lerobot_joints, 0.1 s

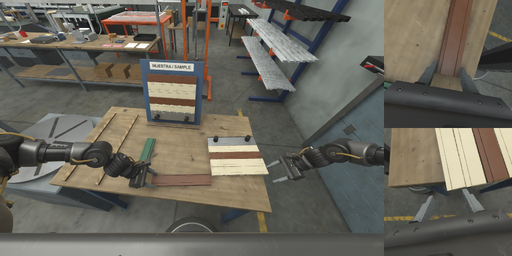R joints 81 70 -124 95 -34 24 -156, 391 -422 17, -1 55 -84, 100 3 0, 68. L joints 70 52 -113 121 -34 -15 -125, 359 192 18, 2 -49 -87, -100 -3 -1, 55. Torso joints 823. Base. Head 0 49. Camera 128 0 677, 66 0 -75, 0 -100 0
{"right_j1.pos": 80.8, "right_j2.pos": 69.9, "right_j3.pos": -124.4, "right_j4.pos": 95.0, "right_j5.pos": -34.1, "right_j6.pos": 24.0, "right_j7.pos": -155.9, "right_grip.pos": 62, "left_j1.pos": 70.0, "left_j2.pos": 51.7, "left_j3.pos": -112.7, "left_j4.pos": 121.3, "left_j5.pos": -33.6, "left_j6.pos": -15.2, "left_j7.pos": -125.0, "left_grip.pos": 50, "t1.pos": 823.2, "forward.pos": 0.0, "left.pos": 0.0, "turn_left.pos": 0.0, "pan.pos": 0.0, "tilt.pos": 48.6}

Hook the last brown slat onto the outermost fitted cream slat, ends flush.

{"right_j1.pos": 80.9, "right_j2.pos": 69.9, "right_j3.pos": -124.4, "right_j4.pos": 95.1, "right_j5.pos": -34.2, "right_j6.pos": 23.9, "right_j7.pos": -155.8, "right_grip.pos": 62, "left_j1.pos": 70.0, "left_j2.pos": 51.0, "left_j3.pos": -112.6, "left_j4.pos": 121.4, "left_j5.pos": -33.9, "left_j6.pos": -15.7, "left_j7.pos": -124.5, "left_grip.pos": 41, "t1.pos": 823.1, "forward.pos": -0.2, "left.pos": 0.0, "turn_left.pos": 0.0, "pan.pos": -0.1, "tilt.pos": 48.7}
